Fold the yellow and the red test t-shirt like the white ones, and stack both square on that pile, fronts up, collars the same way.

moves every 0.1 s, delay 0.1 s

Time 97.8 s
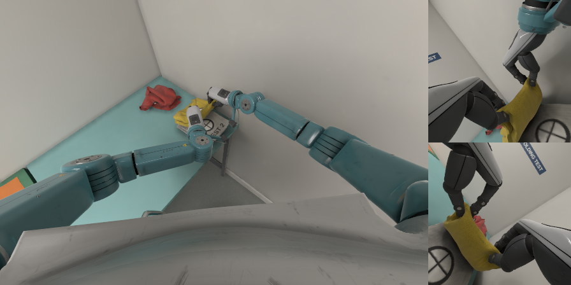C560 R500639379474586545424454545001t518534624i522551626m505549626e575590295 L483639358488579560528561426001t514467624i521451625m504449626e432594280 E494560

R513517490501500501500 L513517489501500501500
R512518490501500502500e511500496 L513518490501500501500
R512518490501500502500e505508489 L512518490501500501500
R511518491501500501500e497519480 L511518490501499502500
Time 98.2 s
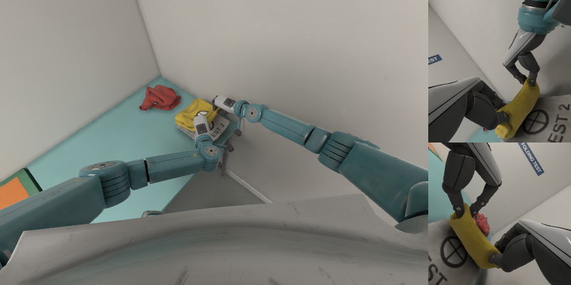C560 R505646375472584546425451544001t518534624i522551626m505549626e580591293 L488646354486578561527562427001t514467624i521451625m504449627e438597277 E494560

R511518491502499501500e491524475 L511518490
R510518492502499502500e489521477 L510518491501500501500
R509516494e489515482 L509516493502500501500
R507513495e491511487 L507512495
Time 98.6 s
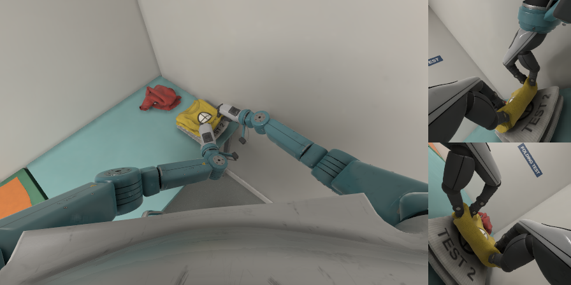C560 R509653372470583547426448543001t518534624i522551626m505549626e577599284 L492653351485577562526564428001t514467624i521451625m504449626e447599274 E494560

R505510496501500500500e494507491 L505509496
Re497504495 L502505498500500501500
hold
R500500500
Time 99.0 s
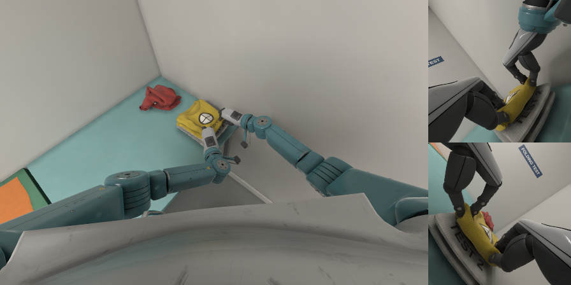C560 R511656370469582548426448542001t518534624i522551626m505549626e575602280 L494656349483576563526565429001t514467624i521451625m504449626e452600272 E494560

hold
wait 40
R501500500 L501500499
R502501500 L501501498
R503501499 L502501497
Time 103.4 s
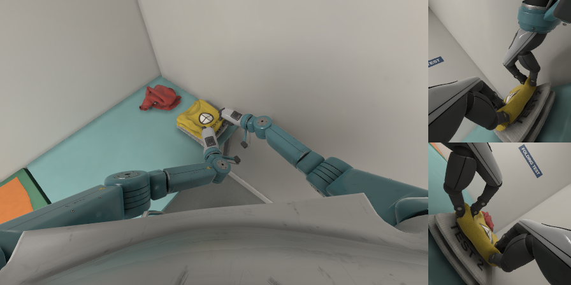C560 R511656370470582548426448542001t518534624i522551626m505549626e575602280 L494656349483576563526565429001t514467624i521451625m504449626e452600272 E494560

R503501498501501500500 L503501497
R503501498 L503501497
R503501498 L502501497
hold
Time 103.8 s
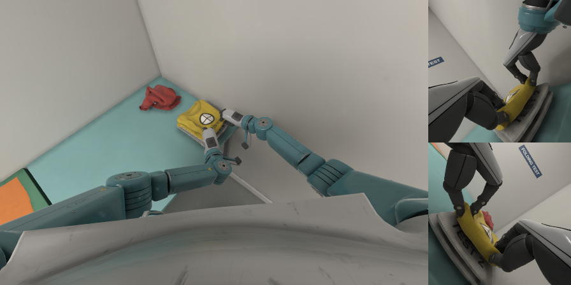C560 R512657369470582549426448543001t518534624i522551626m505549626e575603279 L495657348483576563526565429001t514466624i521451625m504449627e453600272 E494560

L501500499
hold
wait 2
Rt502539481 L501501500500500499500t506460480i496527484
R500499500500499501500t501531486i497478489m500492494 Lt505468486i497520490m500510493
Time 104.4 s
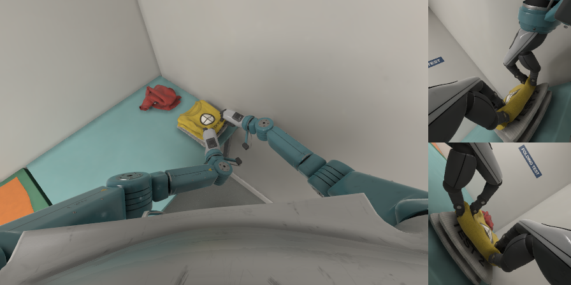C560 R513657369470582549426448543001t518534624i522551626m505549626e576603278 L495657348483576563526565429001t514466624i521451625m504449627e453600271 E494560

Rt499510496i499499498m499507499 Lt502490496i500497499m500493498
R500499500t497491500i500517500m499516500 L500499499t501509500i500481500m501484499
R500499499t497486500i500520500m500520500 L501498499t501513500i499478500m501480500
R501499499t498484501i500521499m500519500 L501498499t500516501i499479499m502482500
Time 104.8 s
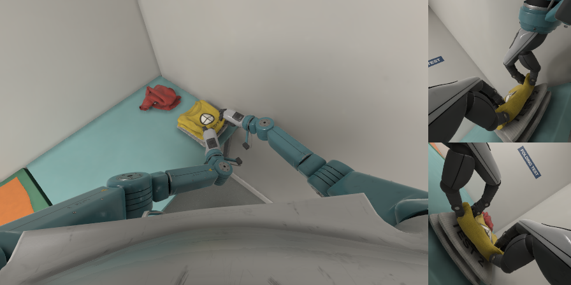C560 R513656369469582548426447542013t516532624i521560626m504560625e575603278 L495657348484576563526565429014t515468624i522440626m504439625e453600271 E494560

R502499497t499491500i500510499m500510500 L503498498t500508501i499490500m500491500
R503499497t500498500i500502499m500503500 L503499497t500502500i500498500m500498500
R505499496499500499500m500499500 L505499496i500502500
R507500495498500498500 L507500495499501499500
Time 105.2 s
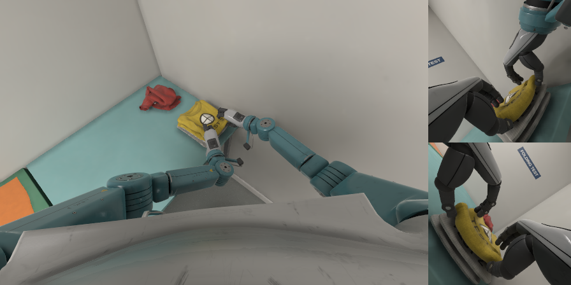C560 R513656368469582548426447542038t515520624i521573625m504573625e577603277 L496656347484576563526565429038t515479624i521426625m504427625e453601271 E494560

R509499493e519493501 L509499493498501498500
R509498492498500498500e520491501 L509499492498500498500
R509497493498501497500e523487505 L509497492498500498500
R509496493497501496500e525482511 L509496493498501497500
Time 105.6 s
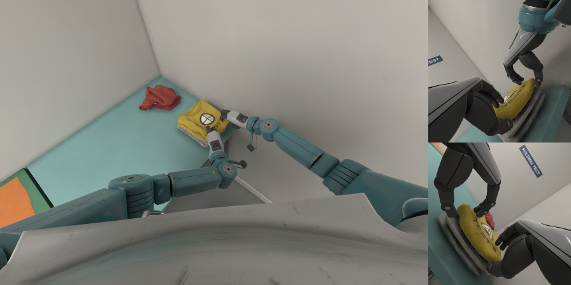C560 R517656365472584546425451544037t515521624i521573625m504573625e584601278 L500656344486578561527563427036t515479624i521427625m504427625e454601270 E494560

R508496494497500496500e526474519 L507495494497501496500
R504493494497499498500e519479515 L506494495497501496500
R503492494497500498500e508499496 L505493496497501497500
R502488494495500496500e499514481 L503488497496501496500
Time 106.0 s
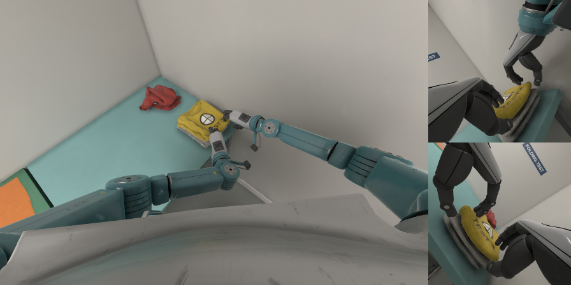C560 R520653362476587543422456545037t515521624i521573625m504573625e594592283 L503654341491581558529558424036t515479624i521427625m504427625e452601270 E494560

R503483496494501493500 L501482497495502494500
R500477499494502492500 L497477498494502493500
R496475501494502492500 L493475500494502493500
R491476501494501493500 L491476501495502493500e474495508
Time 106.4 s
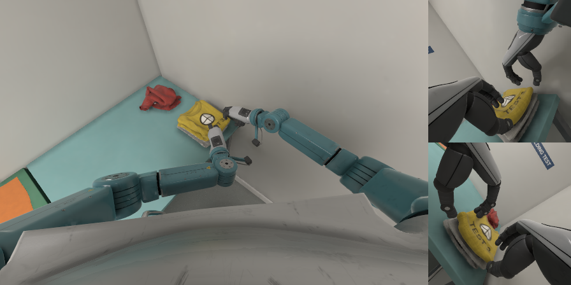C560 R521646361485592536420467550037t515521624i521573625m504573625e593597278 L503646340499585552532550419036t515479624i521427625m504427625e445601272 E494560

R489480501495501494500 L489479501495502494500
R491487501 L492487501
L496495500
hold
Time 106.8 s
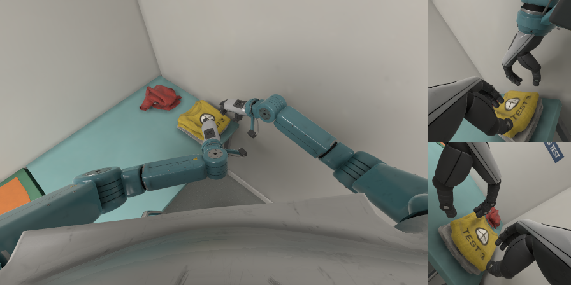C560 R518639361491595531419475553037t515521624i521573625m504573625e589597281 L500639340506588547533543416036t515479624i521427625m504427625e436599274 E494560

hold
hold
hold
hold
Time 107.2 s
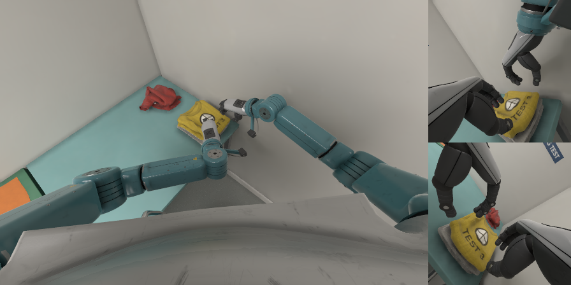C560 R517639361491595531419475552037t515521624i521573625m504573625e589597281 L500639340506588547533543416036t515479624i521427625m504427625e436599274 E494560

B501500504
B502501514
B503503525
R499500500500500499500 B505505536
B507506547
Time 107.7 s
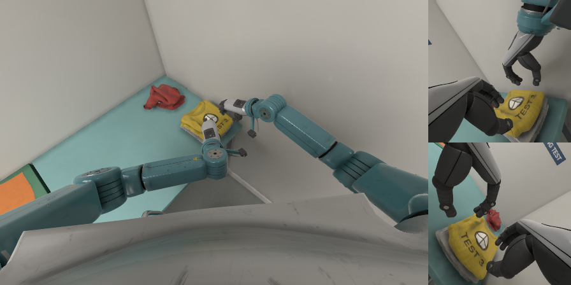C560 R517639361491595531419475552037t515521624i521573625m504573625e589597281 L500639340506588547533543416036t515479624i521427625m504427625e435599274 E494560

B508506556
B508507563
B509508569
B510509574
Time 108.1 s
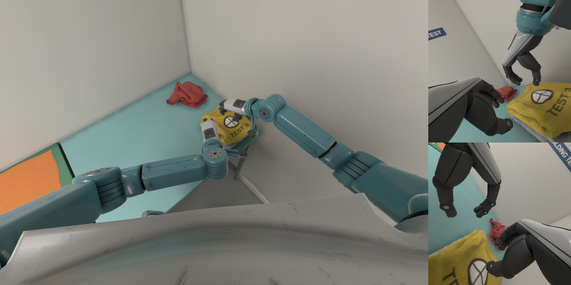C560 R517639361492595531418476552037t515521624i521573625m504573625e589597281 L500639340506588547533543416036t515479624i521427625m504427625e436599274 E494560

B510509577
B510509577
B510509576
B510509574
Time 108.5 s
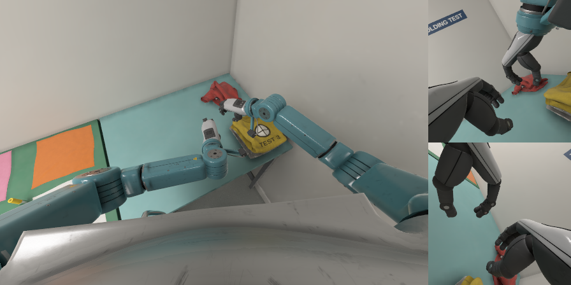C560 R517639361492595531418476552037t515521624i521573625m504573625e589597281 L500639340506588547533543416036t515479624i521427625m504427625e436599274 E494560

B509508571
B509507565
B508507558
B506506549
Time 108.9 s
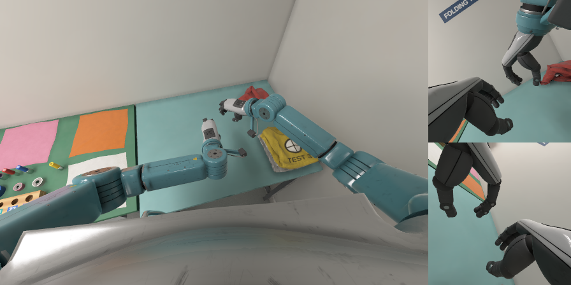C560 R517639361492595531418476552037t515521624i521573625m504573625e589597281 L500639340506588547533543416036t515479624i521427625m504427625e436599274 E494560

B505504539
B504503528
B503502517
hold
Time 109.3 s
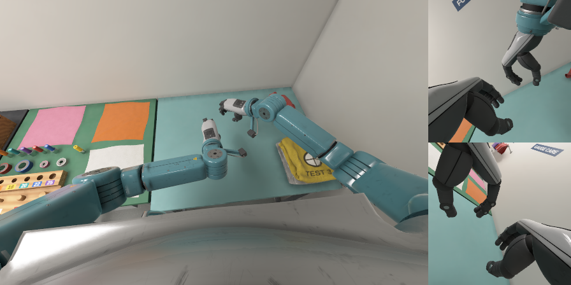C560 R517639361492595531418476552037t515521624i521573625m504573625e589597281 L500639340506588547533543416036t515479624i521427625m504427625e436599274 E494560

hold
hold
hold
hold
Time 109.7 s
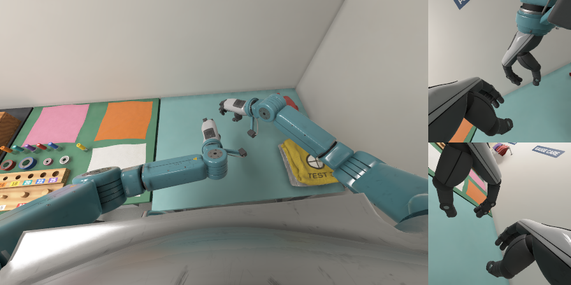C560 R517639361492595531418476552037t515521624i521573625m504573625e589597281 L500639340506588547533543416036t515479624i521427625m504427625e436599274 E494560

hold
hold
R500499500 L500499500
Re502505501 L500499500e499505502
Re503509502 Le498509503
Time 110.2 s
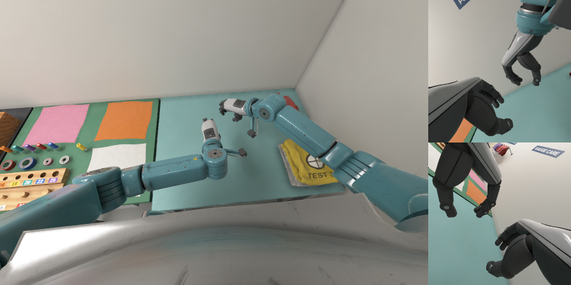C560 R517639361492595531418476552037t515521624i521573625m504573625e589597281 L500639340506588547533543416036t515479624i521427625m504427625e436599274 E494560

Re503512503 Le497512504
Re504512503 Le498512505
Re504514504 L500499500e498514506
R500499500e504515505 Le498516506
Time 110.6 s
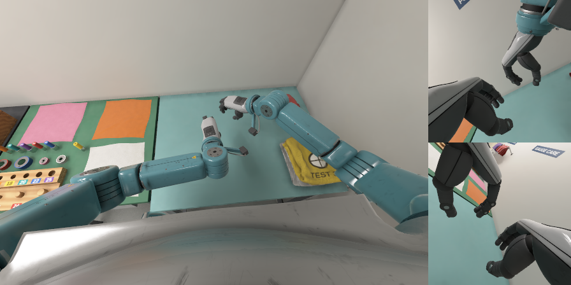C560 R517634360492595531418476552037t515521624i521573625m504573625e590596281 L500634339506588547533543416036t515479624i521427625m504427625e435599275 E494560

Re504516506 Le498517507
Re504517506 Le499518508
Re504517507 Le499519508
Re504517507 Le500519508
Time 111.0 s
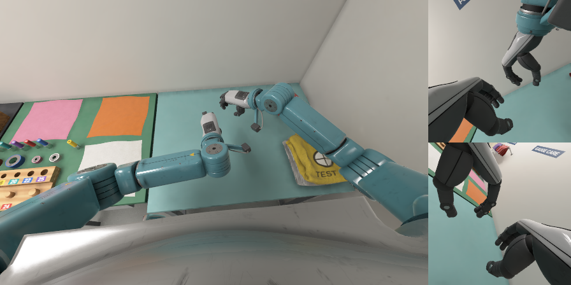C560 R518625358492595531418476552037t515521624i521573625m504573625e592594281 L500625337506588547533543416036t515479624i521427625m504427625e434598276 E494560

Re503517508 Le501518509
Re503517508 Le501518509
Re502517509 Le502518509
Re502517509 Le502518510
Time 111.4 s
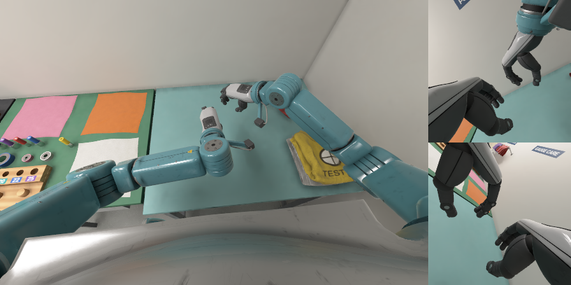C560 R518618356492595531418476552037t515521624i521573625m504573625e594594283 L501617335506588547533543416036t515479624i521427625m504427625e435597277 E494560

Re502517509 Le503518510
Re502514509 L500500500e503516509
R500501500e501511507 Le503512507
Re501509506 L500501500e502510506
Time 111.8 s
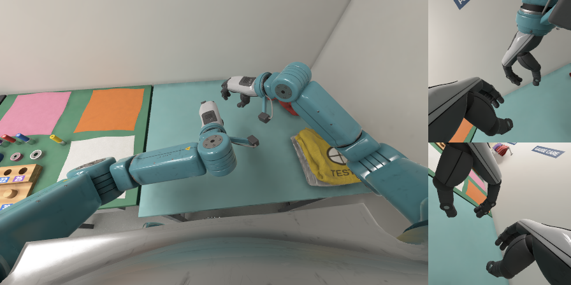C560 R518608353492595531418476552037t515521624i521573625m504573625e595590283 L501608332506588547533543416036t515479624i521427625m504427625e436595278 E494560

L500501500e502508505
R500501500 Le501505503
hold
hold
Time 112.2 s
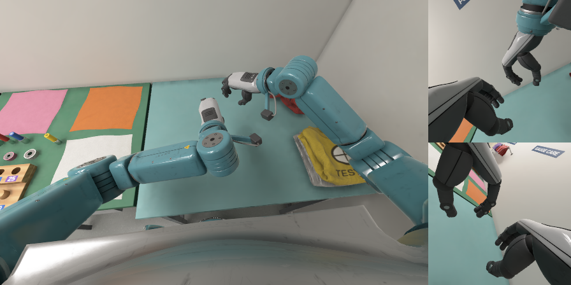C560 R518604352492595531418476552037t515521624i521573625m504573625e595589284 L501604330506588547533543416036t515479624i521427625m504427625e437594278 E494560

hold
hold
hold
hold
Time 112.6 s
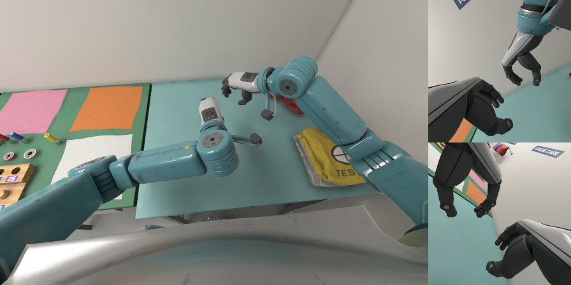C560 R518604352492595531418476552037t515521624i521573625m504573625e595589284 L501604330506588547533543416036t515479624i521427625m504427625e437594278 E494560

R504500503500502500500t500496500i500504500m500504500 L500500501499500500500
R508500507499505500500t500490500i500510500m500510500 L499500501498501500500
R513501512498509500500t500489500i500511500m500511500 L498499502497502500500
R516501516498511501500 L497499503496503500500
R520500519498513501500 L497499504495503500500
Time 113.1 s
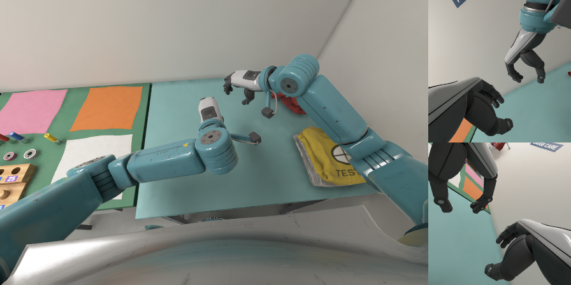C560 R521604354494595530422477558053t515513624i521581625m504581625e595589284 L501604331507589545532541415036t515479624i521427625m504427625e436594279 E494560

R524501521497514501500 L497499505495504500500
R526501523497515500500 L497499505495505501500
R526502523497515500500 L496499506495505501500
R526502523497515501500 L497499506495506501500
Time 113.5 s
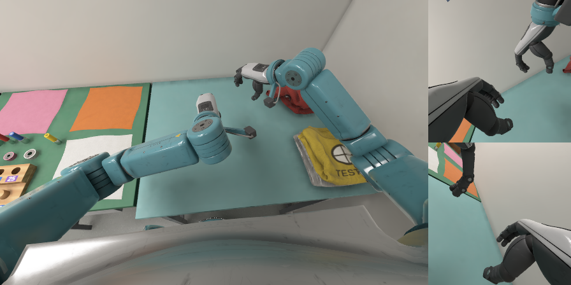C560 R531604363498596527435478573059t515510624i521584625m504584625e595589285 L499603332509592538527535410036t515479624i521427625m504427625e434593280 E494560

R528503523496515501500 L497499507495506501500
R529503523496514501500 L497499507495507501500
R529503523496514501500 L496499507495507501500
R530504523496514501500 L496499507495508501500
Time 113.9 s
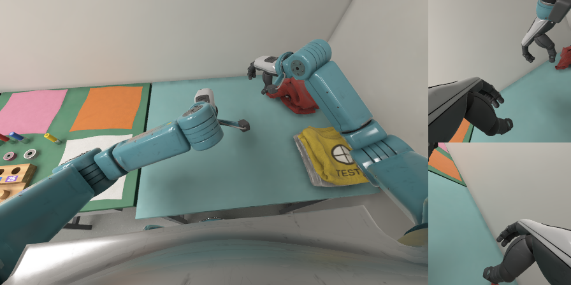C560 R543605372502598522453482586059t515510624i521584625m504584625e595587287 L498603335510595530518528406036t515479624i521427625m504427625e431591281 E494560

R530505523496513501500 L497499508496508501500
R530507522496512502500 L497500508496508502500
R529509521496511502500 L498500508496509502500
R529512520496510502500 L498499509497510503500
